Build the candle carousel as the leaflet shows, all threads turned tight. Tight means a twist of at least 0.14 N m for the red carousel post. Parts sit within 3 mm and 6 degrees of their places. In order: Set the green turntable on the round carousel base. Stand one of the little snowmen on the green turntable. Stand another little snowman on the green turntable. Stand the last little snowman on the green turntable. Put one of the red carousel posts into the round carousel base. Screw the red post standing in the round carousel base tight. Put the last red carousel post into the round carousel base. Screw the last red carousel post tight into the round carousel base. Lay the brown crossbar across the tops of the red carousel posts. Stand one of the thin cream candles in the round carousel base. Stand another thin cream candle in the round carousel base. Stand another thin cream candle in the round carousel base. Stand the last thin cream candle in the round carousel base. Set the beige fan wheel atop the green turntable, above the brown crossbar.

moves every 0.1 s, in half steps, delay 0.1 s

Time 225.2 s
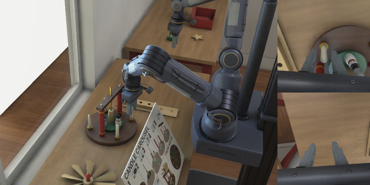C535 R554718673500600500470500404036e617622643 L499759577500600500447500415034e516654517

hold
L502500498
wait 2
L502472498502500500508
L500446494
L492432474
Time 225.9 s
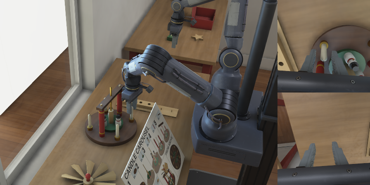C535 R554718673500600500470500404036e617622643 L498756577500600501447501415034e517653516

L485438450
L475448424
L470458407
L462470395e531486431
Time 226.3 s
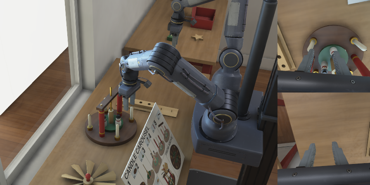C535 R554718673500600500470500404036e617622643 L494744565500600501447501415042e524646506

L460480393e527494434
L458492393e523498442
L456502393e519502450
L456512397e511510456
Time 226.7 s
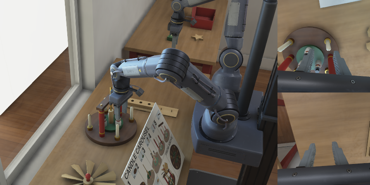C535 R554718673500600500470500404036e617622643 L486740543501600501447501415042e530643493

L456520399e505516460
L456524399e501522462
L454528397e497526464
L454526399e495528466
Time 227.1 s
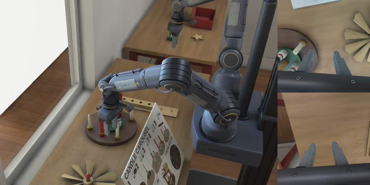C535 R554718673500600500470500404036e617622643 L476745522501600501447501415042e532646484

L454526401e493532468
L456526399e491536468
L456528399e489540468
L458524403
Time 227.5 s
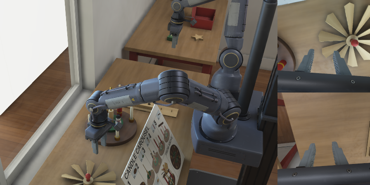C535 R554718673500600500470500404036e617623643 L466751501501600501447501415042e530653477

L460524409
L467518427
L479512452
L490506476
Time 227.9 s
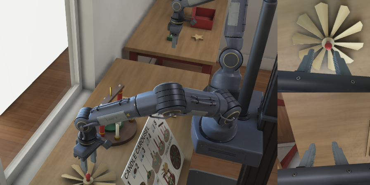C535 R554718672500600500470500404036e617622643 L458755484501600501447501415042e527661472

L498500492
hold
hold
L502498500500500502500
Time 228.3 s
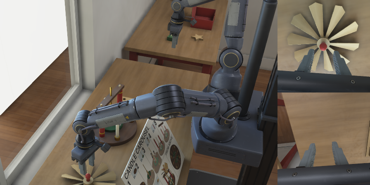C535 R554718673500600500470500404036e617622643 L457756482501600501447501415042e527663471

hold
hold
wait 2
L502498502
L502498504
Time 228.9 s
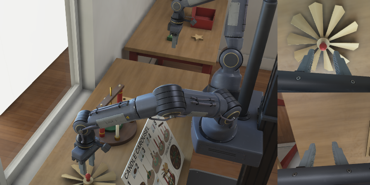C535 R554718673500600500470500404036e617622643 L457756482500600501447501415042e527663471

hold
hold
hold
L502516500
L502536500
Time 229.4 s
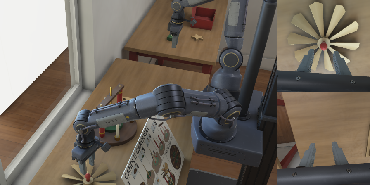C535 R554718673500600500470500404036e617622643 L457756482500600501447501415042e527663471

L502552500
L502554502498500500500
L502548502
L502534502
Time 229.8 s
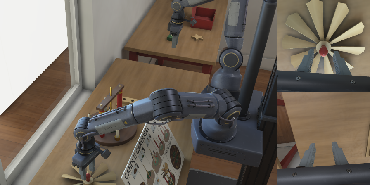C535 R554718673500600500470500404036e617622643 L457766482500600500447500415042e524667471

L502520500
hold
hold
hold
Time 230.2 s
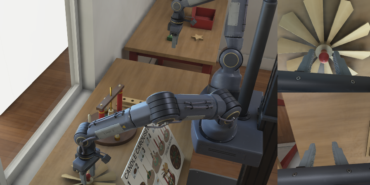C535 R554718673500600500470500404036e617622643 L457771483500600500447500415042e523670471

L502498500500500500460
L502498500500500500460
L502498500500500500460
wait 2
L502498500500500500472
hold
